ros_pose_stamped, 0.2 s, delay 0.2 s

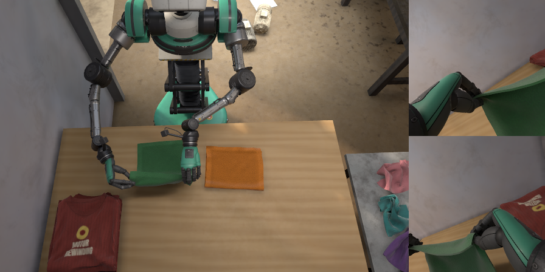R 754 -208 993, 31 89 -35, 95 -28 13, 0, tips 14 37 125, 22 51 126, 4 50 126, -13 47 122, -28 49 110. L 752 18 1017, 56 -1 -83, -83 0 -56, 0, tips 16 -39 125, 22 -54 127, 4 -54 127, -13 -47 122, -28 -49 109. Base. Camera 1066 82 2176, -40 1 -92, 2 100 0
right_pose: {position: {x: 0.7541, y: -0.2083, z: 0.9931}, orientation: {x: -0.634, y: -0.522, z: -0.486, w: 0.298}}
right_gripper: {position: 0.0000}
right_thumb: {thumb_x: 0.0136, thumb_y: 0.0373, thumb_z: 0.1253}
right_index: {index_x: 0.0217, index_y: 0.0509, index_z: 0.1259}
right_middle: {middle_x: 0.0035, middle_y: 0.0499, middle_z: 0.1261}
right_ring: {ring_x: -0.0127, ring_y: 0.0473, ring_z: 0.1218}
right_little: {little_x: -0.0278, little_y: 0.0492, little_z: 0.1096}
left_pose: {position: {x: 0.7523, y: 0.0180, z: 1.0173}, orientation: {x: -0.675, y: 0.678, z: -0.208, w: 0.204}}
left_gripper: {position: 0.0001}
left_thumb: {thumb_x: 0.0158, thumb_y: -0.0389, thumb_z: 0.1254}
left_index: {index_x: 0.0219, index_y: -0.0537, index_z: 0.1266}
left_middle: {middle_x: 0.0041, middle_y: -0.0542, middle_z: 0.1270}
left_ring: {ring_x: -0.0128, ring_y: -0.0467, ring_z: 0.1220}
left_little: {little_x: -0.0277, little_y: -0.0491, little_z: 0.1094}
base: {forward: 0.0000, left: 0.0000, turn_left: 0.000}

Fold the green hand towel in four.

right_pose: {position: {x: 0.7550, y: -0.2088, z: 0.9920}, orientation: {x: -0.635, y: -0.522, z: -0.486, w: 0.298}}
right_thumb: {thumb_x: 0.0165, thumb_y: 0.0560, thumb_z: 0.1184}
right_index: {index_x: 0.0202, index_y: 0.0406, index_z: 0.1221}
right_middle: {middle_x: 0.0043, middle_y: 0.0448, middle_z: 0.1238}
right_ring: {ring_x: -0.0127, ring_y: 0.0480, ring_z: 0.1217}
right_little: {little_x: -0.0276, little_y: 0.0496, little_z: 0.1096}
left_pose: {position: {x: 0.7532, y: 0.0177, z: 1.0164}, orientation: {x: -0.675, y: 0.678, z: -0.207, w: 0.205}}
left_gripper: {position: 0.0000}
left_thumb: {thumb_x: 0.0164, thumb_y: -0.0575, thumb_z: 0.1188}
left_index: {index_x: 0.0203, index_y: -0.0413, index_z: 0.1219}
left_middle: {middle_x: 0.0048, middle_y: -0.0457, middle_z: 0.1235}
left_ring: {ring_x: -0.0128, ring_y: -0.0466, ring_z: 0.1220}
left_little: {little_x: -0.0276, little_y: -0.0491, little_z: 0.1094}
